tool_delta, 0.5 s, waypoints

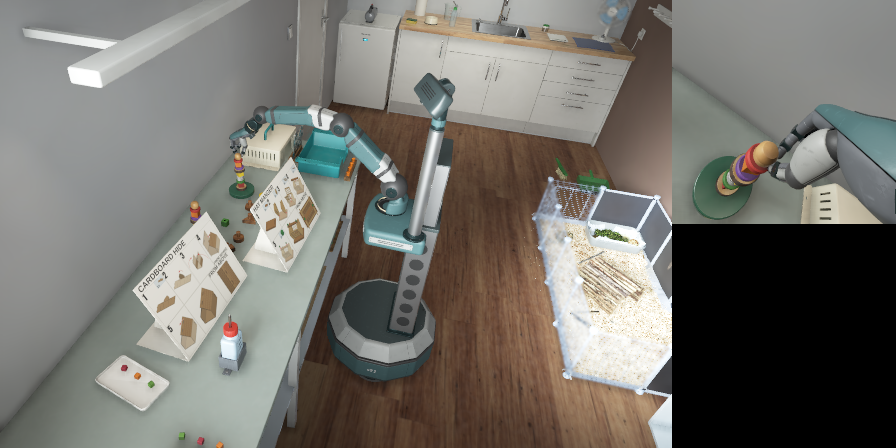R -361 1088 1929, 0 100 -1, -95 0 32, 0, tips 15 34 123, 18 53 123, 6 44 70. Base. Camera 2074, 5 60 80, 100 -8 0

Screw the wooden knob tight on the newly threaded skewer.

R501500500500500500521t498486501i501514502m500500499 B500500500
